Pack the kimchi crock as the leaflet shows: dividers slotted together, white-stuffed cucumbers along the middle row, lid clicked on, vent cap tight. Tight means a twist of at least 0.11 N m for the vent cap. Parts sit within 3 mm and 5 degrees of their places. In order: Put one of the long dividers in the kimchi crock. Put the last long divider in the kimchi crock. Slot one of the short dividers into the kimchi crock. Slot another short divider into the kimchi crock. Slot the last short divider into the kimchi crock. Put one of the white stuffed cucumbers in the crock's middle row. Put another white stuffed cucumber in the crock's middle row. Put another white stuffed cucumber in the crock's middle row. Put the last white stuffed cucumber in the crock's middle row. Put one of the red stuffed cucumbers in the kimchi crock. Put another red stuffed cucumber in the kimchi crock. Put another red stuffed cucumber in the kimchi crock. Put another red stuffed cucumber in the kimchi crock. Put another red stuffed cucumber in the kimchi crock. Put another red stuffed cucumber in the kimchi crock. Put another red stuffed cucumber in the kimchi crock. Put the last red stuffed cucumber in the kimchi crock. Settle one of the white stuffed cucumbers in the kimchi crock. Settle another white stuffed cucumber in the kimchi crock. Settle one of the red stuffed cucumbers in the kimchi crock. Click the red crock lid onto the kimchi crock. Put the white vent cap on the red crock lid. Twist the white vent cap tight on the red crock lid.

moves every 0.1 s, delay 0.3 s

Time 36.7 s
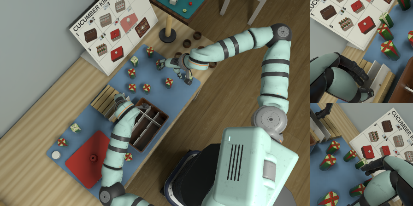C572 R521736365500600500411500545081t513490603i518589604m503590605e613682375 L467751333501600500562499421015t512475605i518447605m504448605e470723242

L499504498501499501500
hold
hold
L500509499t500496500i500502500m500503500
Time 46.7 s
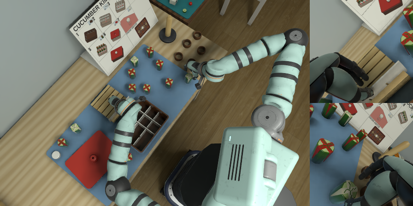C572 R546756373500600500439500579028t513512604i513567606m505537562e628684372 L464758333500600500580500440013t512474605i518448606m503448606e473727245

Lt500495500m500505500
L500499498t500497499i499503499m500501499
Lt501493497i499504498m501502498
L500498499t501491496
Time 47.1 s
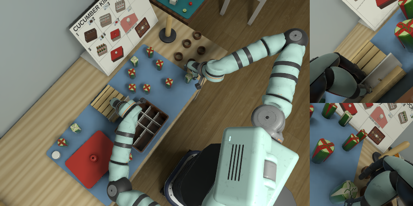C572 R546756373500600500439500579028t513512604i513567606m505537562e628684372 L464764333500600500580500440001t512468605i518454606m503455606e474730244

L500490499t501490496i500506497m501504498
L500480498
L501472498t501491497
L501467498500502500500i499506498
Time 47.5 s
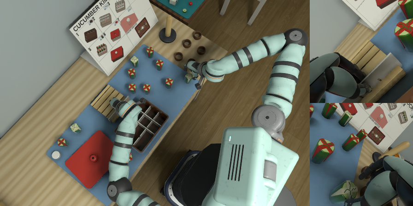C572 R546756373500600500439500579028t513512604i513567606m505537562e628684372 L464764333500600500580500440000t513467604i518455606m504455605e474730244

L503461495500512500500
L507460489500525500500
L514474478500535500500
L519490469500540500500
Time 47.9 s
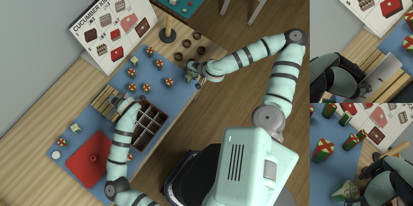C572 R546756373500600500439500579028t513512604i513567606m505537562e628684372 L464751332500600500578500437000t513467604i518455605m504455605e473726245

L522499466500543500500
L523502465499544499500
L524502463499543499500
L524502463500540499500
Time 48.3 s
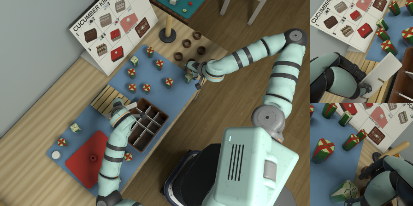C572 R546756373500600500439500579028t513512604i513567606m505537562e628684372 L471743323499600500535501406000t513467604i518455605m504455605e466724234

L521502469499531499500
L516501477499521499500
L509501487499511499500e502506495
L503500495499504499500
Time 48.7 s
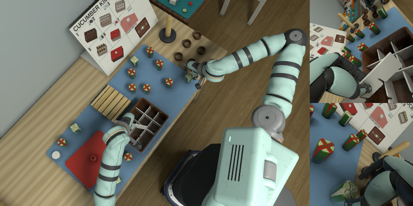C572 R546756373500600500439500579028t513512604i513567606m505537562e628684372 L481744308499600501475501403000t513467604i518455605m504455605e464729220

hold
hold
hold
L500506496505500498500
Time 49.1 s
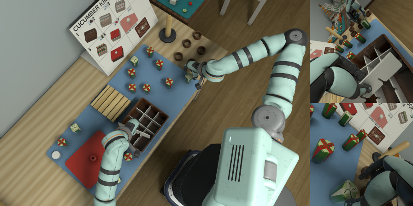C572 R546756373500600500439500579028t513512604i513567606m505537562e628684372 L484745303500600500462500408000t513467604i518455605m504455605e464730217

L500512495509500496500
L500512496506500497500
L500510498502502499500
L500506499500513500500
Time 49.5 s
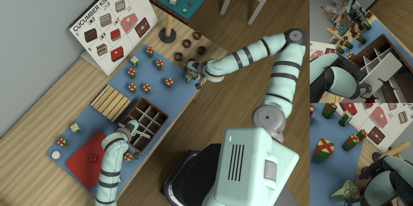C572 R546756373500600500439500579028t513512604i513567606m505537562e628684372 L484747303502600505462505408000t513467604i518455605m504455605e465732215

L500502499500523500500
L500499500501518500500
hold
hold
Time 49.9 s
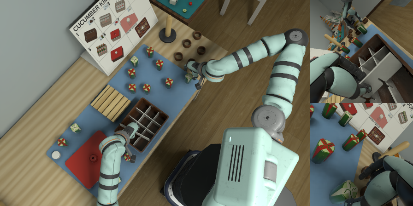C572 R546756373500600500439500579028t513512604i513567606m505537562e628684372 L484751302505600507450509414000t513467604i518455605m504455605e467738213

hold
L501500498500501500500
L501502498500501501500
L501503499
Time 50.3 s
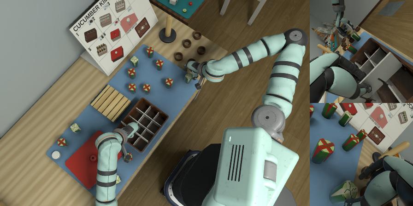C572 R546756373500600500439500579028t513512604i513567606m505537562e628684372 L484751303506600508441510420000t513467604i518455605m504455605e467737215

L501504499
L500506499
L500506499
L500503499
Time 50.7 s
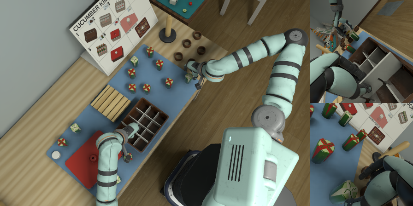C572 R546756373500600500439500579028t513512604i513567606m505537562e628684372 L484752302505600508440509421000t513467604i518455605m504455605e467737215

hold
hold
L501506499
L501513499500500499500
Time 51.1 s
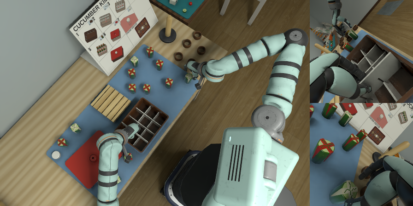C572 R546756373500600500439500579028t513512604i513567606m505537562e628684372 L484755302505600508440509421000t513467604i518455605m504455605e468739214

L500515499e507513500
L500514499e507512501
L500512499
L500508498
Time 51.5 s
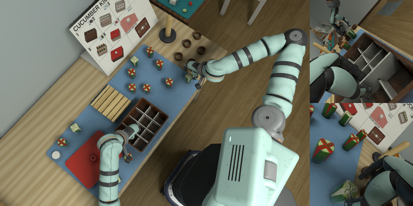C572 R546756373500600500439500579028t513512604i513567606m505537562e628684372 L484759302506600508440510421000t513467604i518455605m504455605e469741214

L501504498
hold
hold
hold
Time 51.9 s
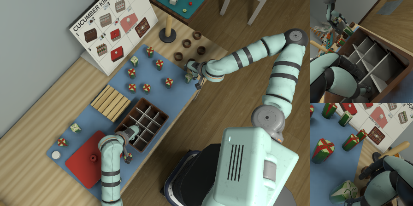C572 R546756373500600500439500579028t513512604i513567606m505537562e628684372 L484764302506600508440510421000t513467604i518455605m504455605e472745213

L500499499
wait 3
R500507499t500505500i500495500 Lt501495499i500504499m500502499
R500515499 Lt500499500i500501500m500501500
R500511498t500505500i500495500 Lt500501500i500499500m500499500
Rt500505500i500494500 Lt500501500i500498500m500498500
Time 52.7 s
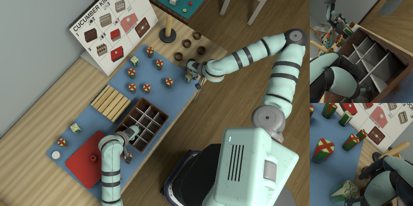C572 R546756373500600500439500579028t513512604i513567606m505537562e628684372 L484764302506600508440510421000t513467604i518455605m504455605e472745213

Ri500494500 Lt500502500i500498500m500497500
R500498499t500501500i500497500 Lt500503500i500497500m500497500
Rt500504499i500494498m500500499 L501495499t500507500i500493500m500493500
R501497499t501509498i501490497m500500497 L501490499t500506500
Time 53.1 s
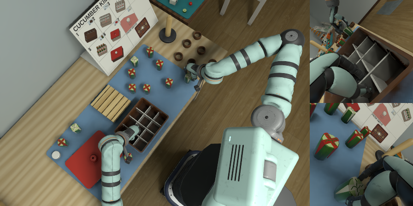C572 R546760373500600500439500579021t513516605i513562606m505537562e627687373 L484764302506600507440509421001t513468605i518454606m504454606e472745213

R501486499500501500500t501510498 L500480499
R500472499500502500500t501511498i501491498m500500497 L498471497499498500500
R498456496501505500500m500500497 L490463490498488500500
R493447491501508500500 L479461480498475500500
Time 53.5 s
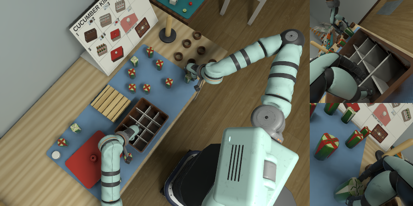C572 R546760373500600500439500579019t513516604i513560605m505537561e627686373 L484762302506600508440510421012t512473605i518449606m504448605e471744213

R479460476501511499500t500510498m500500497 L468468470497467501500e489477465
R464479461501514499500 L460476464496463501500e492478459
R455493455501515499500e411504513 L456481462496463501500e495476459
R454500453501514499500m500500498e405496499 L459483464496466501500
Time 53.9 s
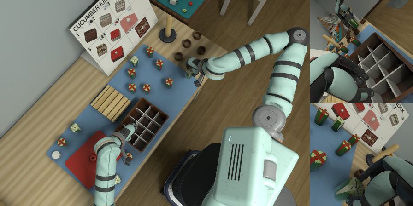C572 R544744372500600500445499584018t513517604i513559605m505537558e628681371 L479748298504600506456507410016t513475605i518446606m504446606e465734208

R455501452502513500500e408484484 L468485471497475501500
R457500452502512500500e415478471 L480488479499485500500
R457500453501511500500m500501498e424478461 L490492488
R459501456501510500500
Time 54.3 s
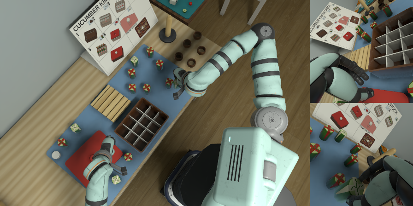C572 R527739354502600502464499593018t513517604i513560605m505537556e594682375 L461739282500600501510501400016t513475605i518446606m504446606e463723191

R467500465500507500500 L501499500499500501500
R478501475499504500500
R490500488 L502498502500500500500
R498499497500500501500
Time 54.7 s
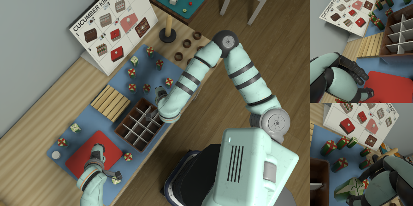C572 R510740336502600504480497598018t513517604i513560605m505537554e560673359 L455736276501600501523500403016t513475605i518446606m504446606e463719186

hold
hold
hold
hold
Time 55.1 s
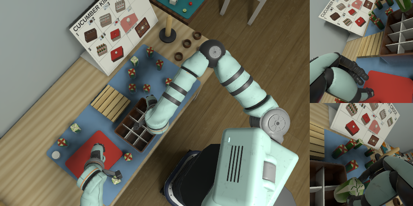C572 R501741327503600504485496599019t513517604i513560605m505538553e552674353 L455737277500600500523500403016t513475605i518446606m504446606e463719186

R502499501
R503499502 L502498501
hold
L502499501
hold
